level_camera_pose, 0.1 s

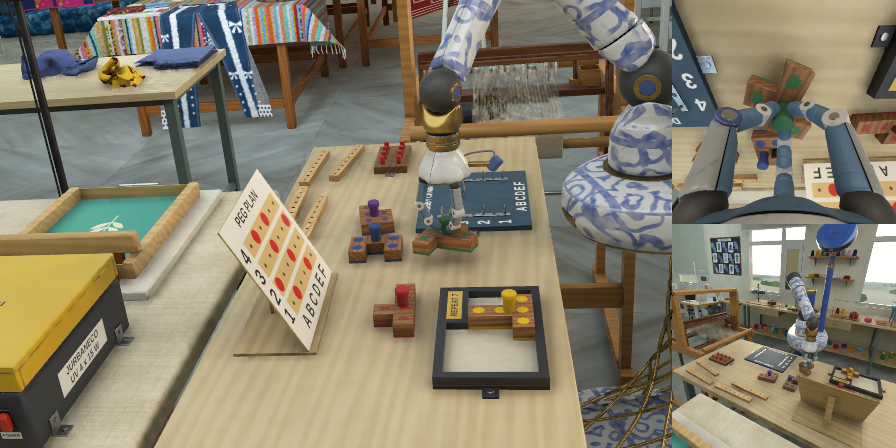R 138 650 1427, 0 100 0, -64 0 -77, 13, tips 0 -14 145, 11 6 145, -14 9 145. Base. Camera 727, -4 40 91, 99 10 0
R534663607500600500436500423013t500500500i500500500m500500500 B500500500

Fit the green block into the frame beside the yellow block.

R535652598500600500423499437000t500514492i482490488m520488487
